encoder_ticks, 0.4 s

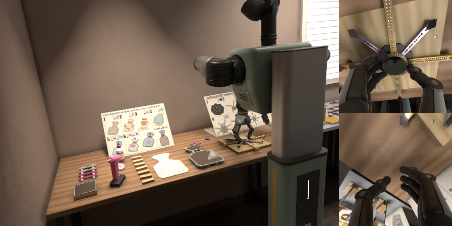R joints 93 64 -113 115 -71 -7 94, 429 -341 86, -1 1 -100, 70 71 0, 21, tips 0 -20 145, 23 18 146, 0 18 146, -23 19 147. L joints 97 -11 -123 99 -55 2 -86, 370 -85 47, -1 1 -100, -25 -97 0, 52, tips 0 34 144, 23 -28 146, 0 -35 146, -23 -25 146. Torso joints 761. Base. Camera -827 753 605, 92 -29 -25, -32 -94 -10
3111,2777,758,3359,1242,1970,3122,21,0,-20,145,23,18,146,0,18,146,-23,19,147,3152,1925,645,3177,1423,2073,1068,52,0,34,144,23,-28,146,0,-35,146,-23,-25,146,761,0,0,2048

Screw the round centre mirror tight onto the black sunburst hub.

3110,2776,758,3355,1243,1972,3120,21,0,-21,145,23,18,146,0,19,146,-23,18,147,3157,1923,639,3175,1431,2077,879,36,0,13,139,23,-16,143,0,-20,144,-23,-21,146,760,0,0,2048
